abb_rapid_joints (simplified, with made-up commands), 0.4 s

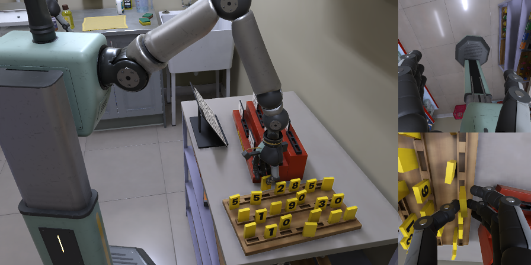R joints 4 132 -99 112 3 19 58, 24 -663 105, 0 0 -100, 89 45 0, 6, tips 0 -14 145, 23 18 147, 0 9 147, -23 18 147. L joints 156 33 -116 121 -75 53 -97, 381 149 433, 0 0 -100, 0 -100 0, 126, tips 0 76 145, 23 -74 147, 0 -74 147, -23 -74 147. Torso joints 794. Base. Camera -849 -524 890, 82 8 -57, 9 -100 0
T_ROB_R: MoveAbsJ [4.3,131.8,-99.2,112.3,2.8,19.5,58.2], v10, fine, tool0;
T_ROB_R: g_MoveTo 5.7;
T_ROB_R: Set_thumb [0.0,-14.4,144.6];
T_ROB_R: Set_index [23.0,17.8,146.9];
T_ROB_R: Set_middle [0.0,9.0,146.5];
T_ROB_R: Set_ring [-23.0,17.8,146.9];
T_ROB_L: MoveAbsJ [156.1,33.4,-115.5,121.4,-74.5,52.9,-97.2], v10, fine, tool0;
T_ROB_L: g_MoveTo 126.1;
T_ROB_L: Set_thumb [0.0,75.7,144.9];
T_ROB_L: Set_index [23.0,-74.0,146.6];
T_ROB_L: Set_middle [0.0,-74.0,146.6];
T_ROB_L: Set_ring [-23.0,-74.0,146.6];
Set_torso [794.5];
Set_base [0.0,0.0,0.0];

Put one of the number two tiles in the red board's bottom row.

T_ROB_R: MoveAbsJ [-3.5,141.7,-86.7,116.8,1.9,25.2,51.7], v300, fine, tool0;
T_ROB_R: g_MoveTo 0.0;
T_ROB_R: Set_thumb [0.0,-9.2,142.5];
T_ROB_R: Set_index [23.0,18.4,146.6];
T_ROB_R: Set_middle [0.0,1.0,143.2];
T_ROB_R: Set_ring [-23.0,18.4,146.6];
T_ROB_L: MoveAbsJ [156.1,33.1,-115.5,121.2,-74.6,53.1,-97.1], v10, fine, tool0;
Set_torso [793.6];
